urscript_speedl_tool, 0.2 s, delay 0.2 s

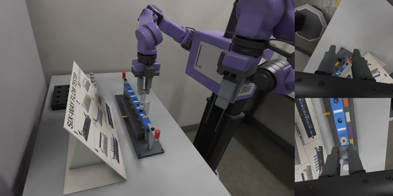R 17 325 578, 0 100 1, 94 0 35, 21. L 222 207 357, 0 100 0, -73 0 -68, 36. Base. Camera 534, 5 53 85, 100 -10 0

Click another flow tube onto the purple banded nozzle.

speedl(in_tool([0.000, -0.008, 0.039, 0.00, 0.00, 0.00]), a=5) # right
rq_move(254) # right
speedl(in_tool([0.000, 0.000, 0.000, 0.00, 0.00, 0.00]), a=5) # left
rq_move(158) # left
set_base([0.000, 0.000, 0.00])
